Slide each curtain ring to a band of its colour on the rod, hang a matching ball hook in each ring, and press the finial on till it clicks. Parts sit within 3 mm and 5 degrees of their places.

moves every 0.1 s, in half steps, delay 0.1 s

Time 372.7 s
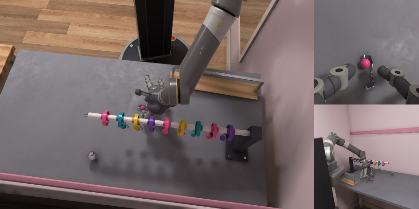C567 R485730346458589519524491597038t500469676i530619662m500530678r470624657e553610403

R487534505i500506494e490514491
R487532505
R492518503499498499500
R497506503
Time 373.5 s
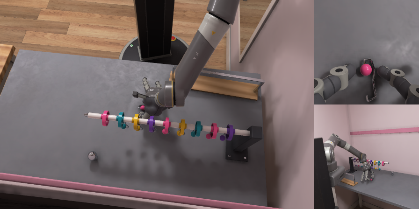C567 R483737347458589518523491597038t500469676i530619662m500530678r470624657e551614401

Rt500504500
Rt500504500m500495500
Rt500504500m500495500
Rt500504500m500495500
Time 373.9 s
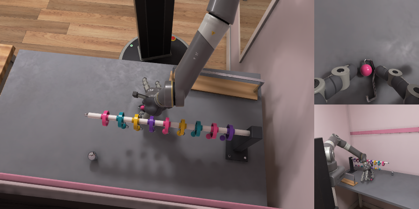C567 R483738347458589518523491597029t500472675i530619662m500525678r470624657e551614401

Rt500504501m500495500
Rt500504501m500495500
Rt500504500m500495500
Rt500506500m500495500
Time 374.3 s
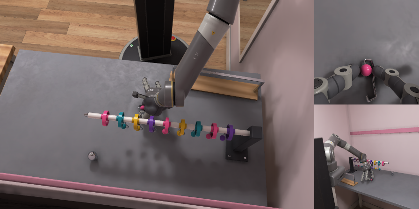C567 R483737347458589518523491597020t500476676i530619662m500519678r470624657e551614401

Rt500501500m500499500
Rt500504498i500505496m500493497r500498501
Rt500508497i500501499m500487494r500493506
R500498500t500511496i500496503m500483493r500493506
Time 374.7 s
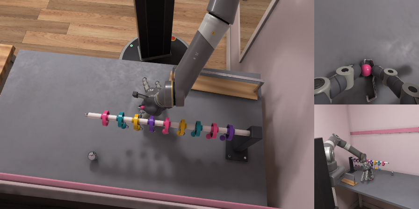C567 R483737347458589518523491597017t500478676i530619662m500518679r470624658e551614401

R497480500498502496500i500493506r500492506
R493462502495504493500i500494505r500492506
R483468501491512483500i500496503r500492506
R475484501487518472500i500496503r500492505
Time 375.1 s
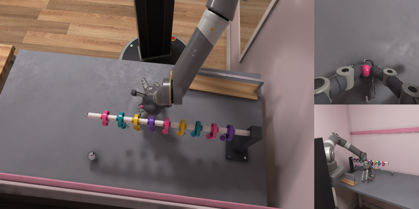C567 R482733347462591517525493596014t500479676i530612668m500516678r470613666e547606400

R467490500484522467500r500492505
R466490502481524464500r500492505
R469486501480524463500i500499501r500492505
R467484500479524464500
